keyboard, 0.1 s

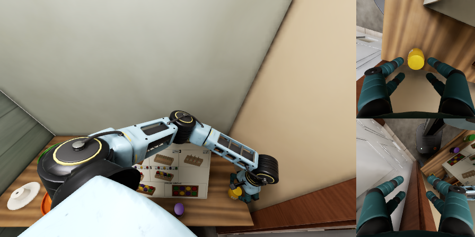R 310 209 -68, 0 100 0, -77 0 64, 45, tips 19 -31 131, 19 30 131, -19 30 131, -19 -30 131. L 278 604 155, 0 100 0, -28 0 96, 45, tips 19 31 131, 19 -31 131, -19 -31 131, -19 31 131. Base. Head 40 45. Camera 706, 0 71 71, 100 0 0

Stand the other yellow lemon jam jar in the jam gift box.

R> x1 L> f4 w1
